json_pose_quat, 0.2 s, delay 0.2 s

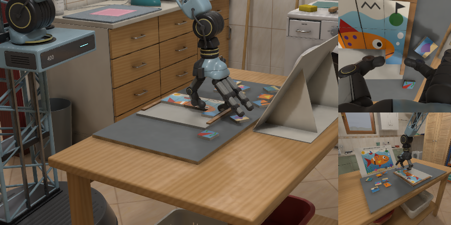R 749 37 45, 4 -1 -100, 99 -12 4, 47, tips 0 -36 158, 30 124 157, 0 34 160, -30 122 159. Camera 1407 -1544 667, -43 83 -35, 89 45 -3
{"arm": {"position": [0.749, 0.037, 0.045], "rotation": [0.019, 0.749, 0.662, 0.011], "gripper": 0.047, "thumb": [0.000, -0.036, 0.158], "index": [0.030, 0.124, 0.157], "middle": [0.000, 0.034, 0.160], "ring": [-0.030, 0.122, 0.159]}}

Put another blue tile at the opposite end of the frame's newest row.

{"arm": {"position": [0.760, 0.006, 0.058], "rotation": [0.021, 0.847, 0.532, 0.008], "thumb": [0.000, -0.037, 0.158], "ring": [-0.030, 0.125, 0.156]}}
